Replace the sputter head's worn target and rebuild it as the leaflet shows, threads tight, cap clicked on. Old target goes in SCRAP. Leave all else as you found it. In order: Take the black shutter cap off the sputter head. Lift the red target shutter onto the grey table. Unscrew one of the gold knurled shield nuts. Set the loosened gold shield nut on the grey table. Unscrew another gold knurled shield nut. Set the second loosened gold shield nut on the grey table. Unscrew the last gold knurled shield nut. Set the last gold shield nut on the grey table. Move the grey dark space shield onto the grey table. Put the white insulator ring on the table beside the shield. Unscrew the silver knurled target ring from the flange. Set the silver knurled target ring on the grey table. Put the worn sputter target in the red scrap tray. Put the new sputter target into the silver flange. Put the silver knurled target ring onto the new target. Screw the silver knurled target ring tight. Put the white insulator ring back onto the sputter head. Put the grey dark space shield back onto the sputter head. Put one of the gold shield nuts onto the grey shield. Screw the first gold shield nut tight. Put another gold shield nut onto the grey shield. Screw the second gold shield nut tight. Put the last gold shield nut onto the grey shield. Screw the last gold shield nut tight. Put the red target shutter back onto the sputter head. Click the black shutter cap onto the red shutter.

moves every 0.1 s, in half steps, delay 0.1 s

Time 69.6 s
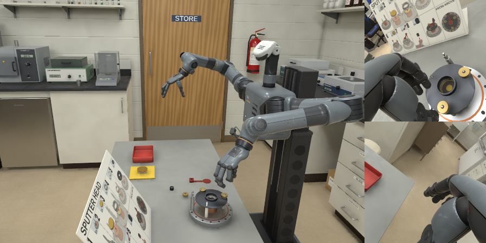C519 R489598653500600501401500489096t517487622i529606623m506607625r482607621e576565718 L543636474500600500578500562036t516479624i526427624m506428625r487460567e650566487

L500514500t500487500i499510500m500512500
L500516500t500488500i499511500m500511500
L500516500499500498500t500496500i499509500m500505500
L498516499t500496500i500504500m500504500
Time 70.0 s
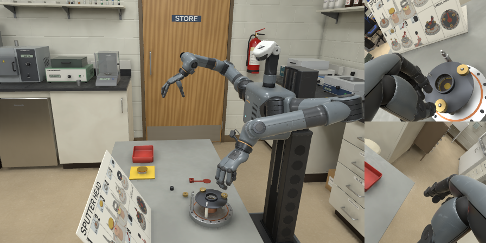C519 R489598653500600501401500489096t517487622i529606623m506607625r482607621e576565718 L543638474500600500578500562011t517466624i525438624m506440625r487460567e650566486

L498516499t500499499i500499500m500501499
L500516500t501492497i500502499m500504498r500500499
L502516501t500499500i500502500m500501500r500501500
L500514500t500496499m500502500r500500499
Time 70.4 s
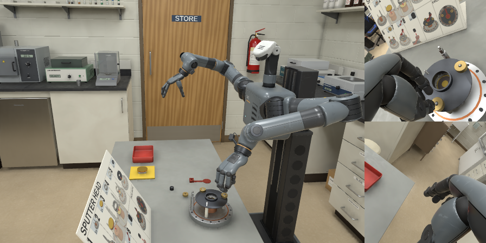C519 R489598653500600501401500489096t517487622i529606623m506607625r482607621e576565718 L543642474501600499578500562003t517461622i525441624m506443624r487460566e648565485

L500510500t501489496i500505498m500505498r500500498
L500508500t502479491i499510496m500510495r500500497
L500508500t500505502i500499501m500498501r500500501
L500508500
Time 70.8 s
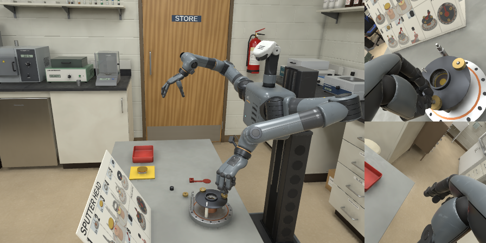C519 R489598653500600501401500489096t517487622i529606623m506607625r482607621e576565718 L543644474501600499578500562000t517454620i524444623m506448622r487460564e647565485

L501510498502500501500
L501514498501498502500r500500501
L500514500501494502500
L501512502502486501500e489506493
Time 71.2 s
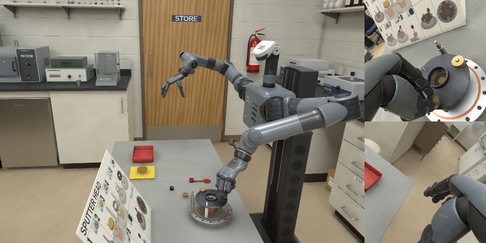C519 R489598653500600501401500489096t517487622i529606623m506607625r482607621e576565718 L543647474499600500577500563005t517463624i525442625m506444624r487460566e646565484

L501512502502464499500m500498501e477508484
L501512502502440499500t500501500e457508474
L499512504503416497500i500501500
L499514504503400497500m500498502
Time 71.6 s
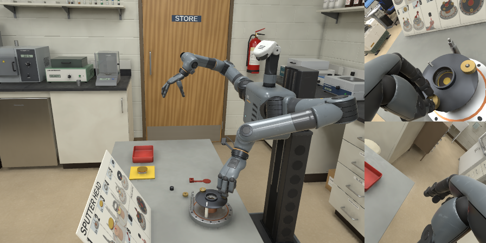C519 R489598654500600501401500489096t517487622i529606623m506607625r482607621e576565718 L543646474499600500552500585005t517464623i524442625m506443623r487460567e642566481

L497514503502394499500t500501500
L497514503502392499500m500498503
L497514505503392497500i500499500
L495514505503392497500m500497503
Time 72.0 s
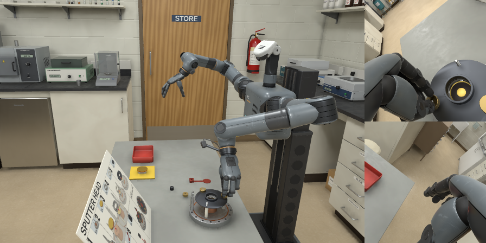C519 R489597654500600501401500489096t517487622i529606623m506607625r482607621e576565718 L543646474499600500476500597005t516464623i524443625m506443623r487460567e620565474

L495514503503392497500m500497503
L495514503504392499500i500499500
L494514500502392501500m500497504e448508502
L494514498502392501500e462508502
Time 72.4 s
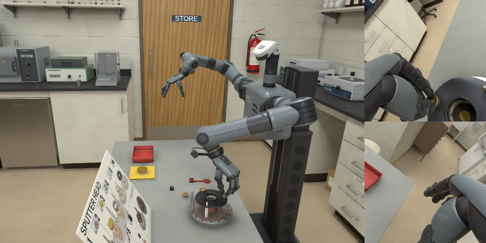C519 R489598654500600500401500489096t517487622i529606623m506607625r482607621e576565718 L543646474500600500414500550006t517464623i524442625m506443624r487460567e603566473

L495514497502392501500e477512500
L495514495502392501500e492512498
L495512495502394501500e507506498
L496512493502392501500m500496503
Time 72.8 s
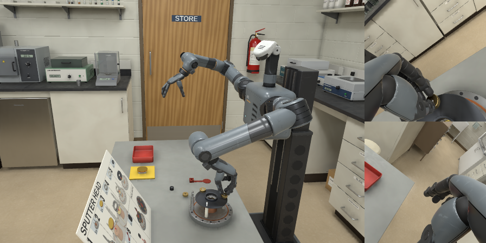C519 R489598654500600500401500489096t517487622i529606623m506607625r482607621e576565718 L543646475500600500404500473006t517464623i524442625m506443625r487460567e598568473

L496512491500392500500
L498512491500392500500
L500512492500392500500
L502512492500392500500
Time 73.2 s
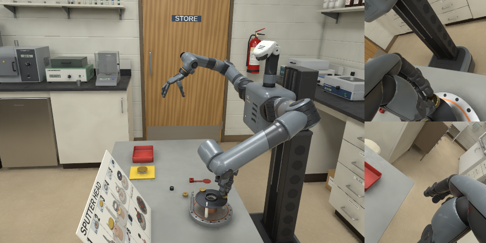C519 R489598654500600500401500489096t517487622i529606623m506607625r482607621e576565718 L543646474500600501452500412006t517464623i524442625m506442625r487460567e604569472

L502512492500392500500
L503512495500392500500
L503512495501392498500
L503512495502392499500m500497502e590488528
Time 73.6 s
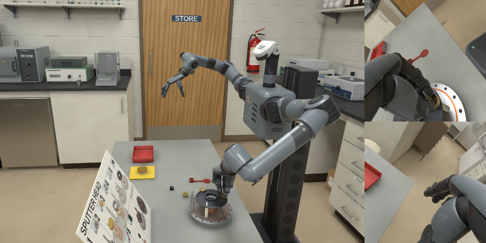C519 R489598654500600500401500489096t517487622i529606623m506607625r482607621e576565718 L543647475499600500530500405006t517464623i524442625m506442625r487460567e621566474

L505512497502392499500e588490534
L505514497502390499500e577484537
L505514497501390498500
L504510499501400498500
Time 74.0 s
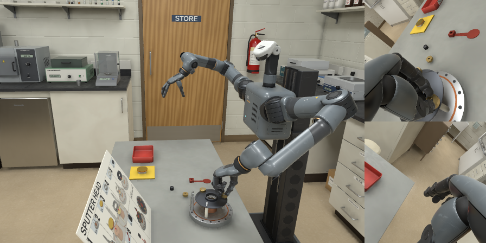C519 R489597654500600500401500489096t517487622i529606623m506607625r482607621e576565718 L543647475500600500590500456006t517464623i524442625m506442625r487460567e639563481

L504500501502438501500m500497502
L502492501502478501500
L500492500m500499500
Lm500502499
